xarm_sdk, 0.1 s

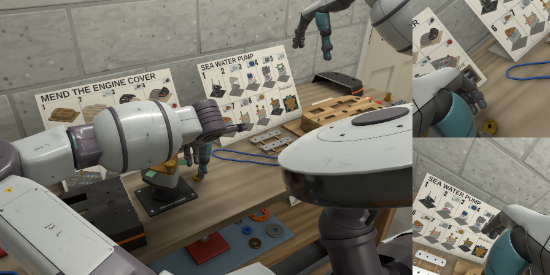R 751 -379 344, 0 0 -100, 100 0 0, 119, tips 21 -12 152, 30 128 154, 6 128 154. L 700 28 54, 4 1 -100, -100 1 -4, 45, tips 22 -25 153, 34 -90 154, 9 -90 154. Camera -56 305 632, 80 -33 -51, -39 -92 -2
right.set_servo_cartesian([751.3, -379.4, 344.0, 179.9, 0.0, 90.2])
right.set_gripper_position(850)
right.move_thumb(21.4, -12.0, 152.2)
right.move_index(30.3, 128.2, 154.1)
right.move_middle(5.8, 128.3, 154.3)
left.set_servo_cartesian([699.8, 28.5, 54.1, -177.4, 0.8, -90.5])
left.set_gripper_position(319)
left.move_thumb(21.6, -25.1, 152.7)
left.move_index(33.5, -90.3, 154.2)
left.move_middle(8.9, -90.1, 154.0)

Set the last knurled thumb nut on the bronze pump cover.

right.set_servo_cartesian([751.3, -379.3, 344.0, 179.9, 0.0, 90.2])
right.move_thumb(21.6, -12.2, 151.9)
right.move_index(30.3, 127.5, 154.7)
right.move_middle(5.9, 128.1, 154.3)
left.set_servo_cartesian([699.3, 28.5, 43.6, -177.9, 0.2, -90.5])
left.move_thumb(22.0, -24.7, 152.9)
left.move_index(33.6, -90.9, 154.5)
left.move_middle(8.8, -90.5, 154.1)
